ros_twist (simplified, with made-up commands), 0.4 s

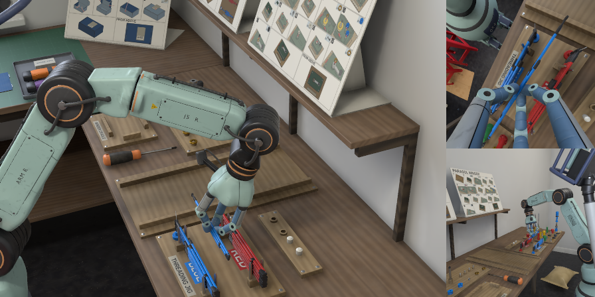R 406 -152 108, -33 18 -93, 94 0 -34, 2, tips 0 -11 147, 6 5 146, -6 5 146. Base. Camera 73 -1149 952, 29 80 -53, 93 -36 -4

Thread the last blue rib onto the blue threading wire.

twist: {linear: {x: -0.018, y: 0.128, z: 0.003}, angular: {x: 0.07, y: 0.20, z: 0.08}}
gripper: {position: 0.000}
thumb: {thumb_x: 0.000, thumb_y: 0.000, thumb_z: 0.000}
index: {index_x: -0.001, index_y: 0.000, index_z: -0.002}
middle: {middle_x: 0.000, middle_y: 0.000, middle_z: 0.000}
cmd_vel: {linear: {x: 0.000, y: 0.000}, angular: {z: 0.000}}
